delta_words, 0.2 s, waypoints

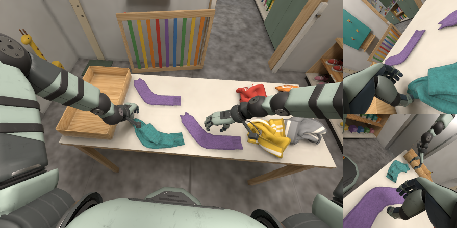R 183 582 285, -1 100 0, -98 -1 18, 40, tips 13 13 104, 18 65 105, 4 66 105, -11 66 102. L -174 625 369, -1 100 0, -17 0 -98, 49, tips 12 -9 104, 18 -70 105, 3 -70 105, -11 -70 102. Base. Head 5 58. Camera 686, 0 85 53, 100 0 0

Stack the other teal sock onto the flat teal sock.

R right 0 close 1t500500500i500500500m500500500r500500500 L left 5 down 7 away 2 cw 10 close 1t500501500i500500500m500500501r500500500 B500500500
